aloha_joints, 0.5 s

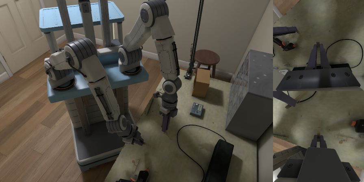R joints -25 46 106 58 31 -76, 658 108 58, -4 46 -89, 75 -57 -34, 9. L joints 13 26 127 26 18 -13, 658 234 110, 19 -10 -98, -40 90 -17, 9. Torso joints 664. Camera 1105 -93 875, -67 26 -69, 35 94 2
[0.219, 0.459, 2.223, 0.461, 0.322, -0.219, 0.12, -0.436, 0.809, 1.850, 1.011, 0.542, -1.322, 0.11, 0.664]

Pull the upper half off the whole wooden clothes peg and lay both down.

[0.154, 0.535, 2.303, 0.173, 0.038, -0.214, 0.00, -0.468, 0.825, 1.973, 1.515, 0.358, -2.123, 0.00, 0.664]
